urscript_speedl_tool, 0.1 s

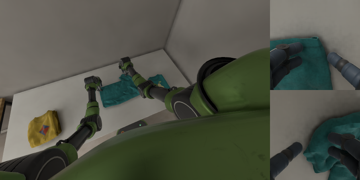R -117 836 607, 4 100 -5, 61 -6 -79, 38, tips 0 -28 145, 12 27 147, -12 27 146. L -360 853 431, 0 100 -6, -8 6 99, 37, tips 0 28 145, 12 -26 147, -12 -26 147. Base. Camera 880, 0 90 43, 100 0 0

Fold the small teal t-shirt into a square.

speedl(in_tool([0.000, -0.001, 0.024, 0.00, 0.00, 0.00]), a=5) # right
rq_move(178) # right
set_thumb([0.000, 0.000, 0.000]) # right
set_index([0.000, 0.000, 0.000]) # right
set_middle([0.000, 0.000, 0.000]) # right
speedl(in_tool([-0.001, 0.000, 0.003, 0.00, 0.00, 0.00]), a=5) # left
rq_move(180) # left
set_thumb([0.000, 0.000, 0.000]) # left
set_index([0.000, 0.000, 0.000]) # left
set_middle([0.000, 0.000, 0.000]) # left
set_base([0.000, 0.000, 0.00])
